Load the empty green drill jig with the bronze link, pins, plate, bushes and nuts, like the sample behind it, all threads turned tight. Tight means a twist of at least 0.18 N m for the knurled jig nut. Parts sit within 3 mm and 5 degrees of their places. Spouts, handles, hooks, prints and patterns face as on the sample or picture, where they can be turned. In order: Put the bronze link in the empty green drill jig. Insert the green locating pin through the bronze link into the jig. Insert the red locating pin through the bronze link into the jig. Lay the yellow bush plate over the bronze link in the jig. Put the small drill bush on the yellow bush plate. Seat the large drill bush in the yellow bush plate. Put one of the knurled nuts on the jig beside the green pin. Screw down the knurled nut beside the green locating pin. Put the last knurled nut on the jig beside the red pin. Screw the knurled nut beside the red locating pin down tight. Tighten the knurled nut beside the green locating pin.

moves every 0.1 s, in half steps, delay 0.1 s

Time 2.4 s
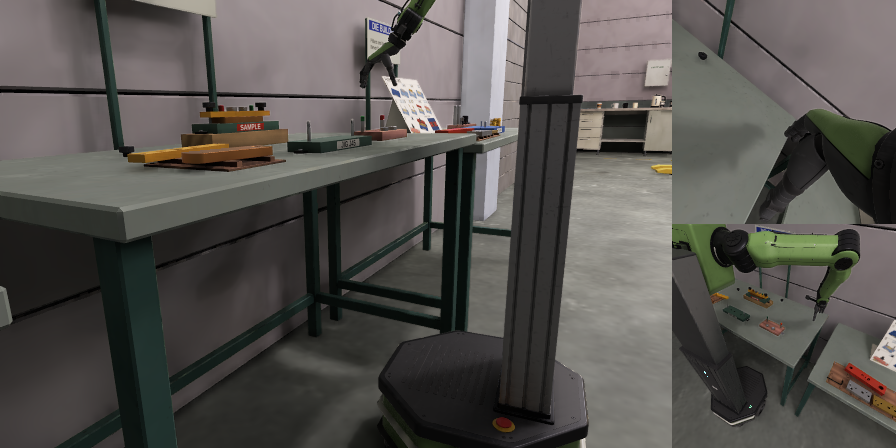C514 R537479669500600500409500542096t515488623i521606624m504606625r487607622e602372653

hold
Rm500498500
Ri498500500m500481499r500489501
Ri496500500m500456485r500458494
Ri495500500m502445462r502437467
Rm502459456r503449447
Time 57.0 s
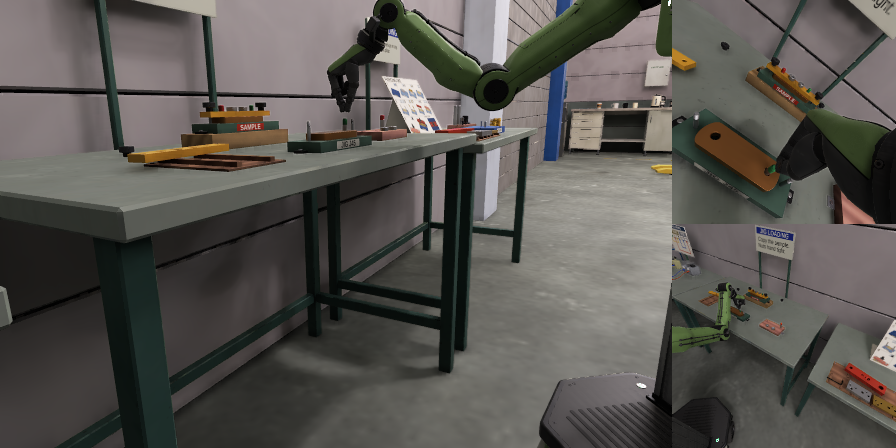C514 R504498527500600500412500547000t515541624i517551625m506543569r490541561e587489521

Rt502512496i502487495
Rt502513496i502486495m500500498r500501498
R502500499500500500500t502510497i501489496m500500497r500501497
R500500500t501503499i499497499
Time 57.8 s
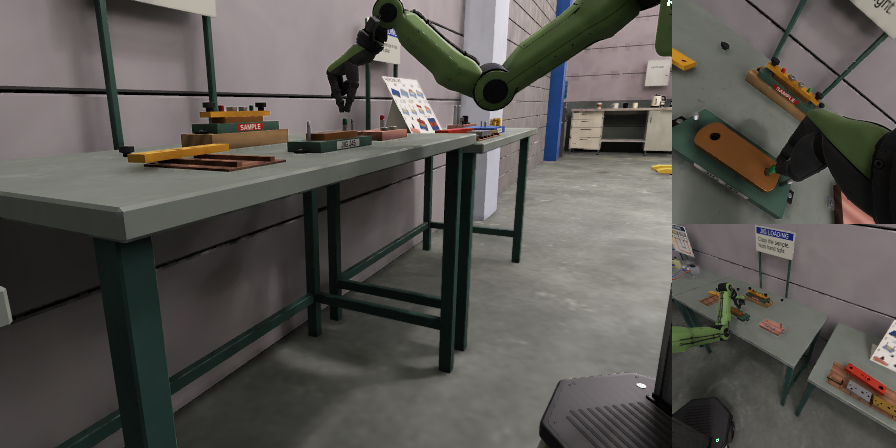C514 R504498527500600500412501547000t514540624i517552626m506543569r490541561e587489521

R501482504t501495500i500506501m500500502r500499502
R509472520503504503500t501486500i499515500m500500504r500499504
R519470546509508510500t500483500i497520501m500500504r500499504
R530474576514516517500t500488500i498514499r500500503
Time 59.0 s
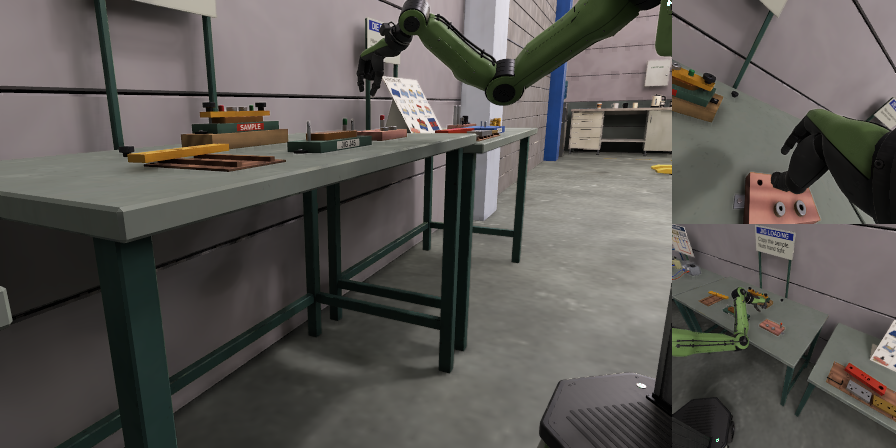C514 R522486576484596522448473581018t515524624i515570626m506543574r490540566e606486553

R528492583486542494500
R530494583483542493500
R531494585481540493500
R531494585481536493500
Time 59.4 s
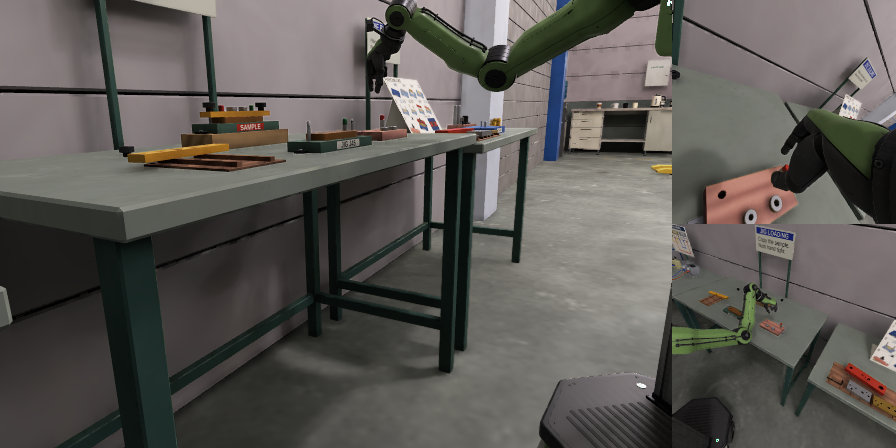C514 R529485597495599512479488597017t515525624i515570626m506543574r490540566e602474558

R529496579481530493500
R525496566486520494500
R518496543491510497500
R509498522496504499500
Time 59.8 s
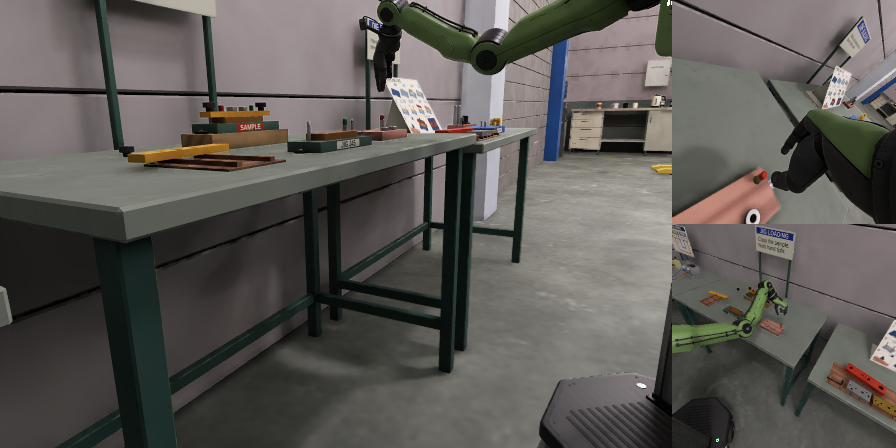C514 R534484610500600501495499600017t515525624i515570626m506543575r490540566e599467560

hold
hold
hold
R502500499500500500500
hold
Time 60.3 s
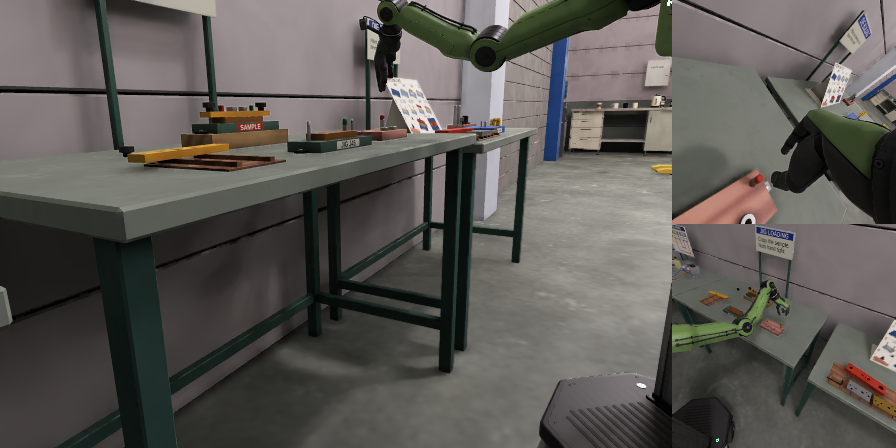C514 R534484611501600499496501600017t515525624i515570626m506543574r490540566e599465560

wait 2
R499510498500502500500
R501524496500506500500
R501548496500510500500
R501566496500512500500
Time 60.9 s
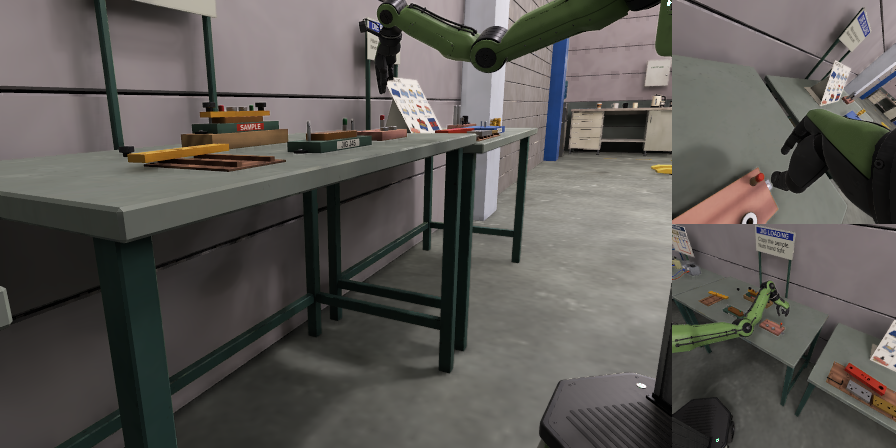C514 R535486611501600499498501600017t515525624i515570626m506543574r490540566e599466560

R501574496500510500500
R501570496500508500500
R501552497500506500500
R501532497
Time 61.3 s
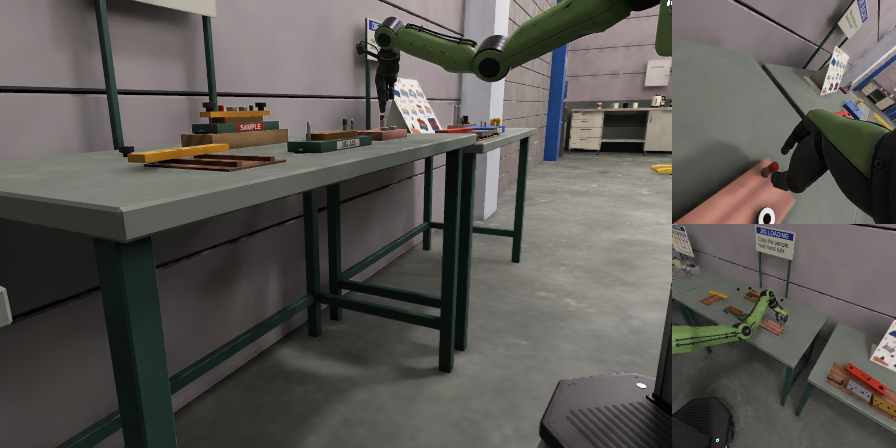C514 R535501610501600499506501600017t515525624i515570626m506543575r490540566e600471558

R499514498
hold
R500500500
hold
hold
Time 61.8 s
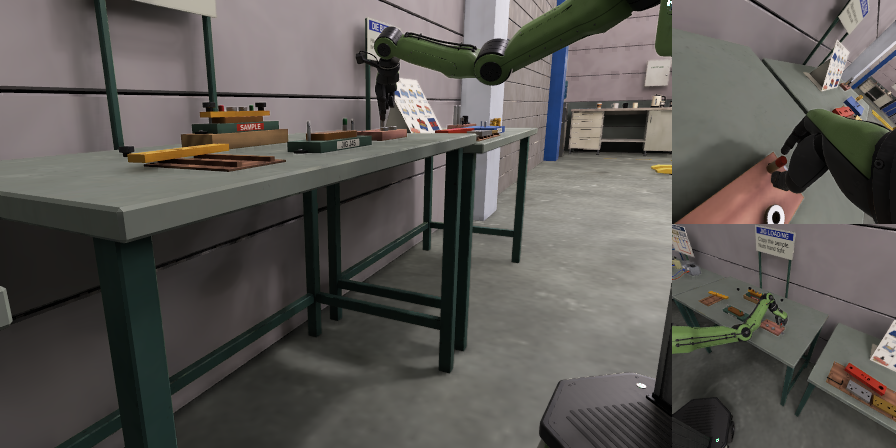C514 R535506610501600499507501600017t515525624i515570626m506543575r490540566e600473558

Rt500503501i500495500
Rt500504501i500494500
Rt500504500i500494500
Rt500506500i500493500
Rt500506500i500494500
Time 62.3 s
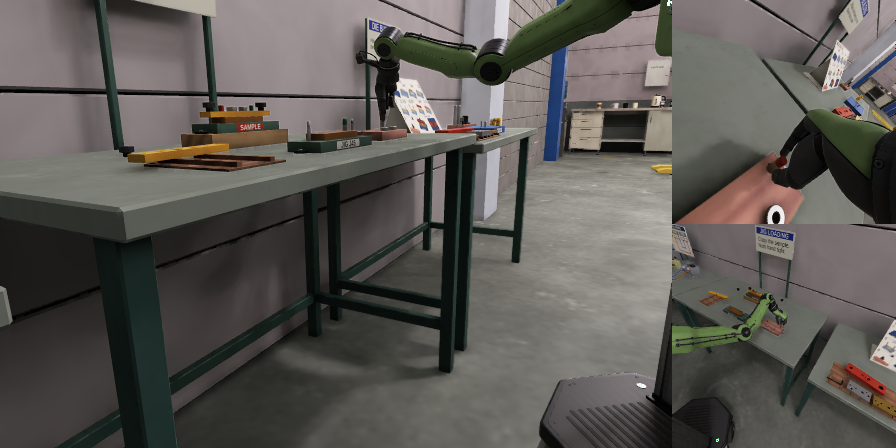C514 R535506610501600499507501600009t515529625i515563626m506543574r490540566e600473558

Rt500505500i501493500
Rt500506500i501493500
Rt500502499i500497499
Rt501509497i502490496m500500499r500500499
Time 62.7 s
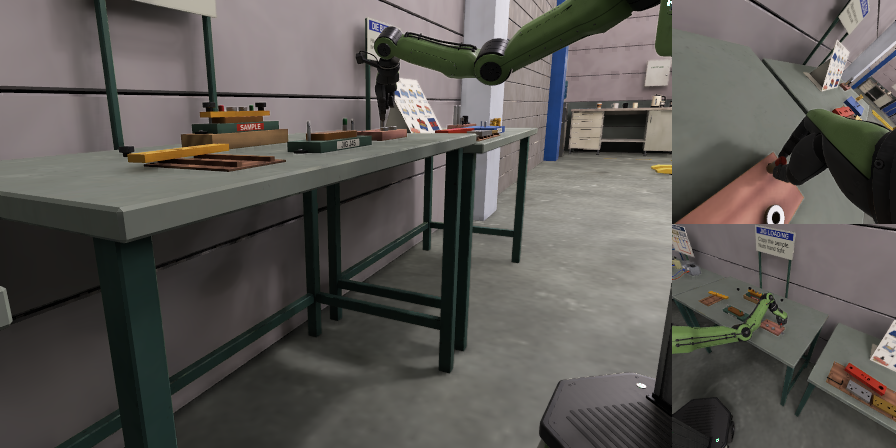C514 R535505610501600499507501600003t515533625i516559627m506543574r490540566e600473558

Rt502517493i503482492m500500497r500500497
Rt502523491i504477490
R501490497i504478491m500500497r500500497
R501480497t502518494i503481493m500500497r500500497
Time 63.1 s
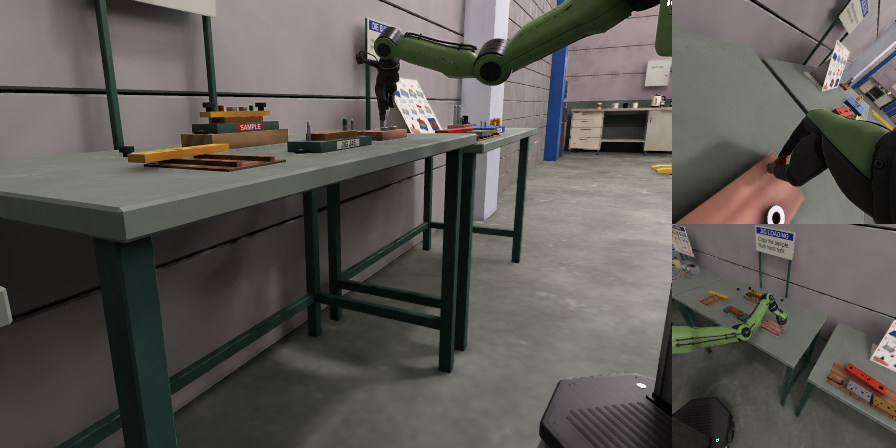C514 R535506610501600499507501600000t515535624i517557626m506543572r490540563e600473558

R500470500501498502500t502511497i501488496m500500497
R497462499500496500500t503509497i502490496m500500497r500500497
R492446488500490500500t502512496i502488495m500500497r500501497
R486436477500484500500t502515495i502486494m500500497
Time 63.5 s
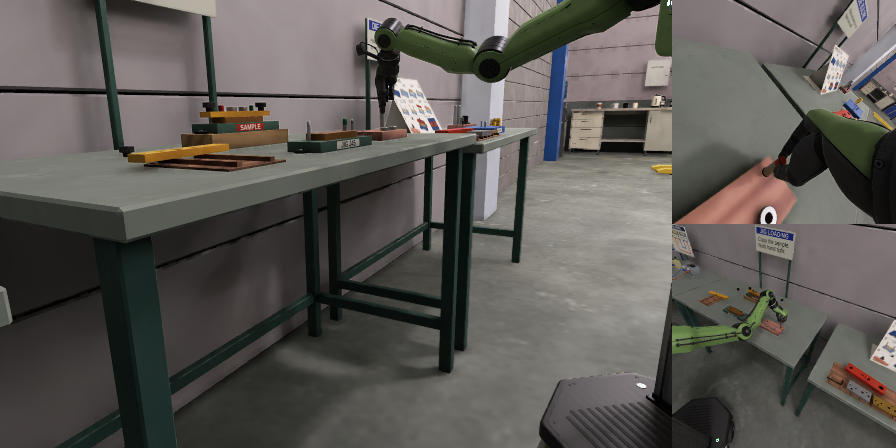C514 R534499610501600499504501600002t515534624i516557626m507544568r490540560e600471558

R479442467500480500500t502517494i502484494m500500497r500501497
R472454457497476499500t503519493i503482493m500500497r500501498
R464468444497472499500t503521493i504480492r500501498
R459482435500470500500t503521492i504479491m500501498r500501499
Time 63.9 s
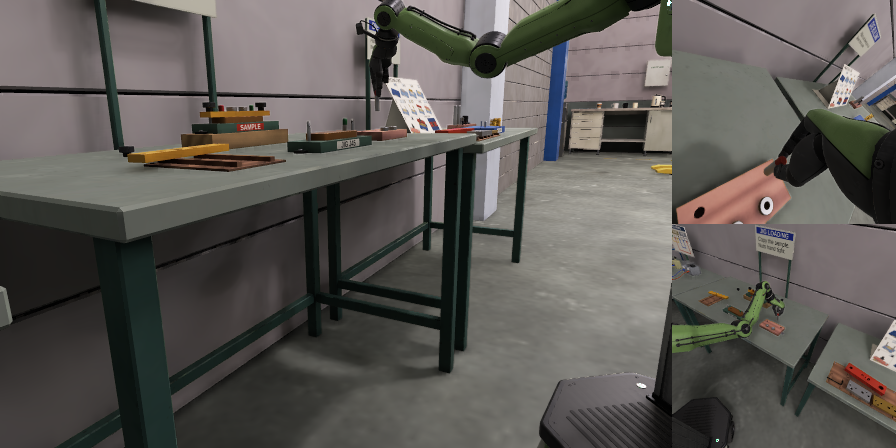C514 R528487600501600499485502599001t515535624i518557626m507544564r490542557e596469556

R454496426500468500500r500501499
R451504419497466499500t505520493i498478490m500501499
R448506414497466499500
R449508411498466501500t507520493i503478491
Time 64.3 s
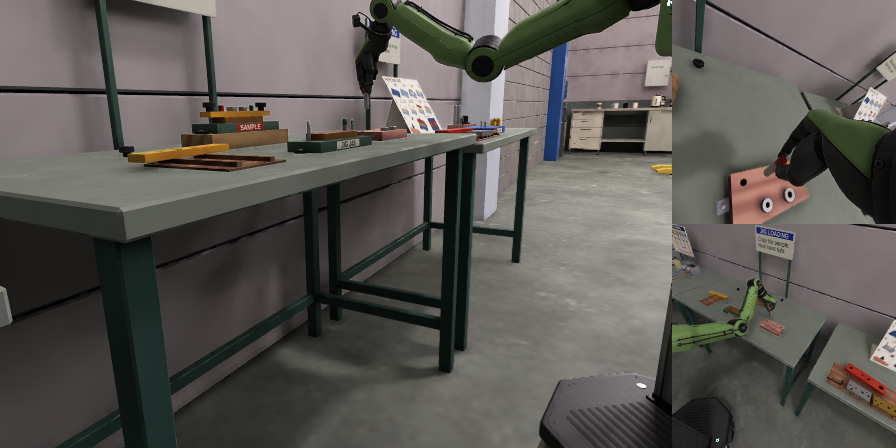C514 R518487583502600498461503592001t513535624i517557626m507545563r490543556e591472548

R451508411498466501500
R455508409498464501500
R457508409498464501500
R456508407498466501500
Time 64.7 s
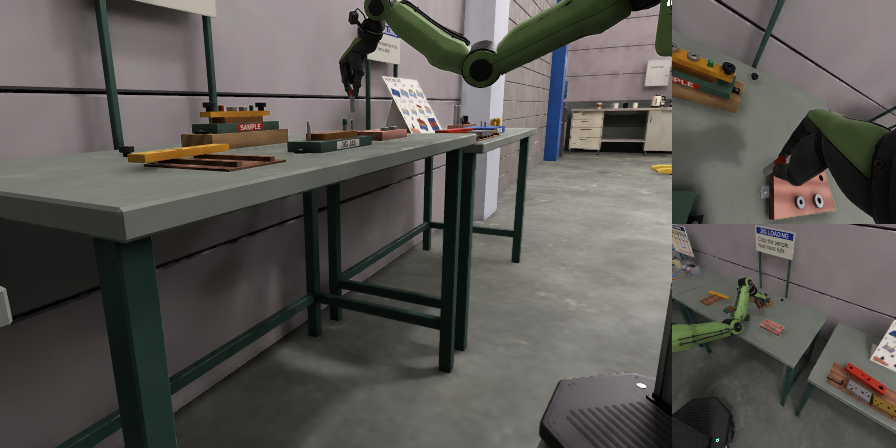C514 R508489564503600498438503579001t517535624i516557626m507545563r490543556e587476539

R458508406499466503500
R461508403499466503500
R465510402500466500500
R465508402500466500500
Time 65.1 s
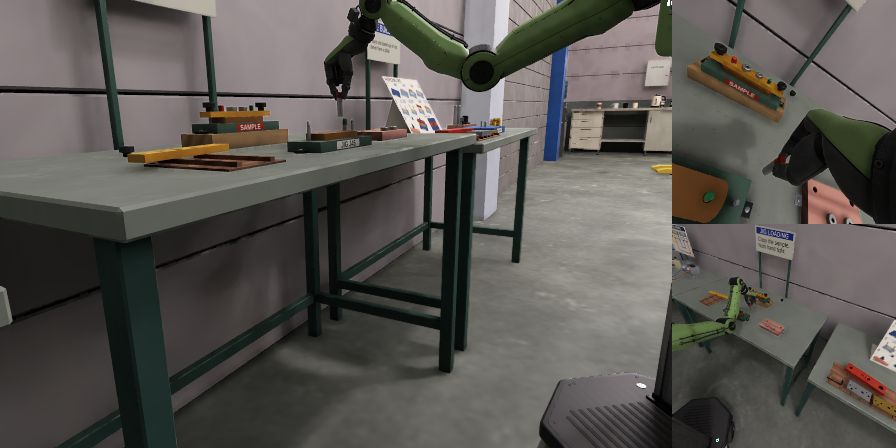C514 R500491543502600498420503560001t517535624i516557626m507545563r490543556e583479528

R467508401501466502500
R471508400501466502500
R473508400501466502500
R475508399501468502500
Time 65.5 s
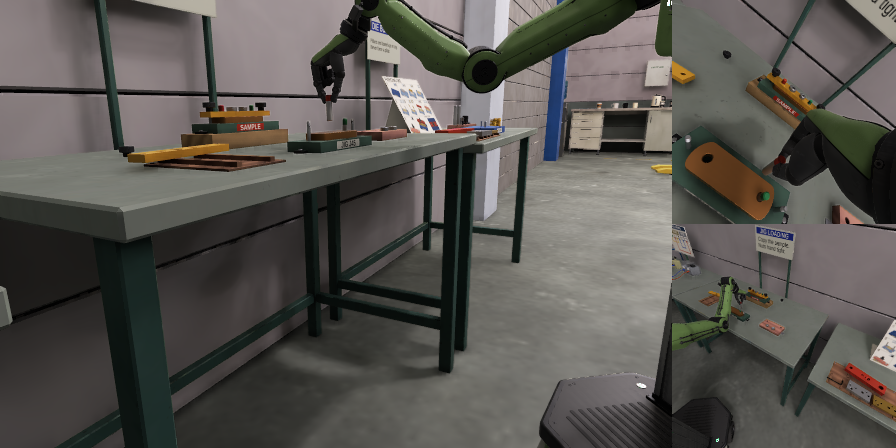C514 R495493525502600499409502541001t517535624i516557626m507545563r490543556e581480519

R478508404501470502500t502521492i504479491
R482508416501474502500
R487504439501480502500
R494502460500488500500
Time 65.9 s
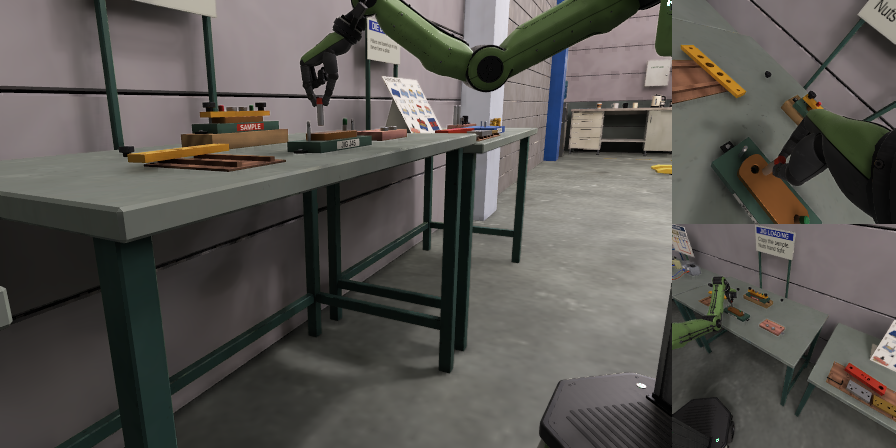C514 R490495505501600500402501519001t517535624i516557626m507545563r490543556e578480506

R498500480
hold
R499500498501500502500
hold
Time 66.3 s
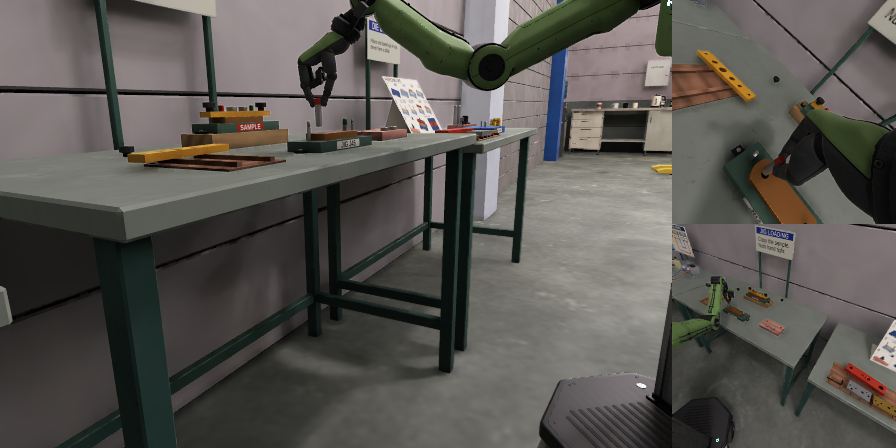C514 R490495503501600500401501517001t517535624i516557626m507545563r490543556e578480505

R500500500500500500500
R500498500
hold
hold
Rt501521492
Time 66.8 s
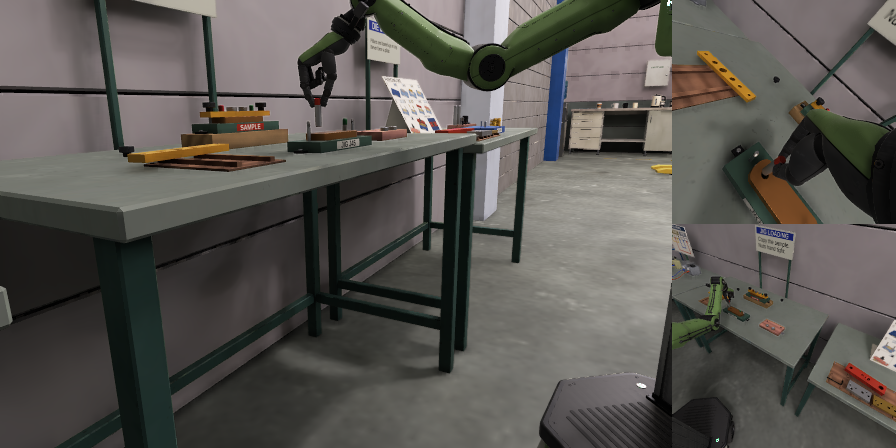C514 R490495503501600500401501517001t517535624i516557626m507545563r490543556e578480505

R500500500
R503508503504496505500
R504518507506494511500
R504522507505496509500
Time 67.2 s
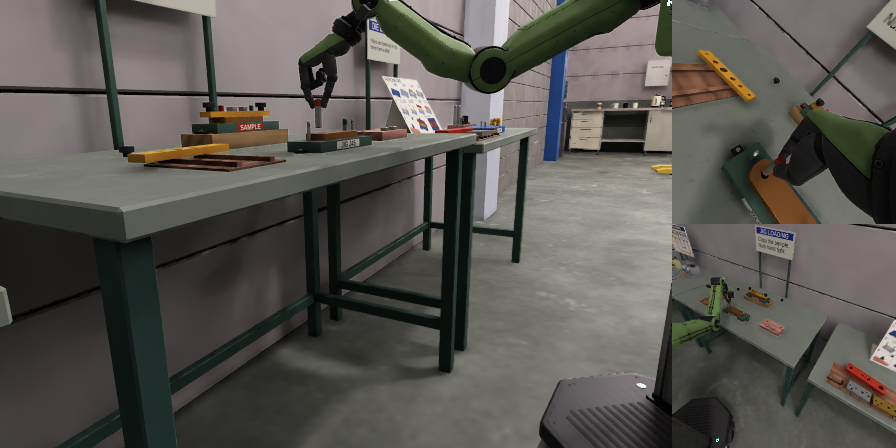C514 R490496503498600501401498515001t516535624i516557626m507545563r490543556e579481505

R503520503
R502512499
hold
hold
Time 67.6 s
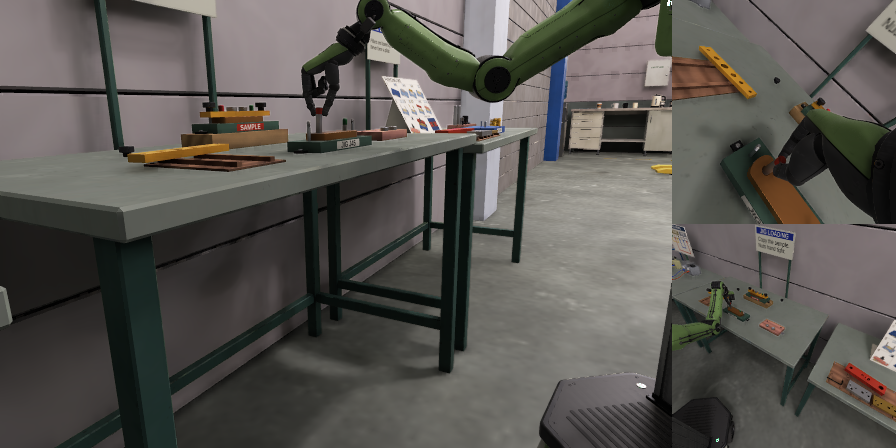C514 R490500504495600503401495514001t516535624i516557626m507545563r490543556e582486506

hold
R500510500
R500520500
R502528499
R502528499
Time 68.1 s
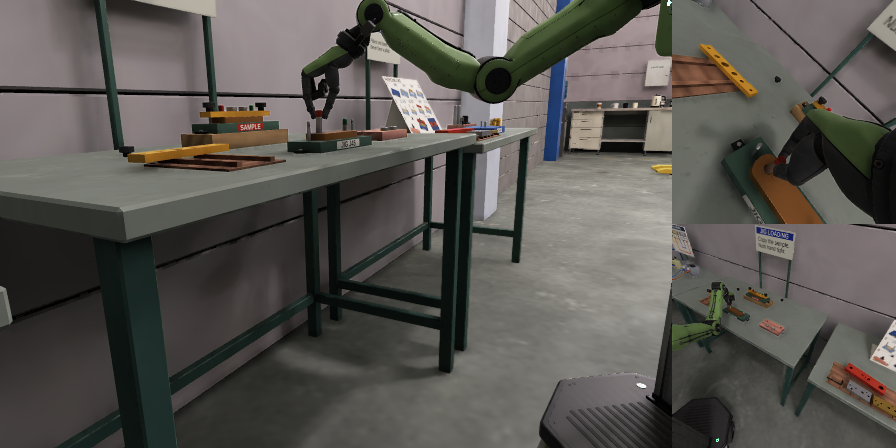C514 R490502504495600503401495514001t516535624i516557626m507545563r490543556e582487506

R502530499
R502534499
R501522496t505513495i504480491
Rt504511495
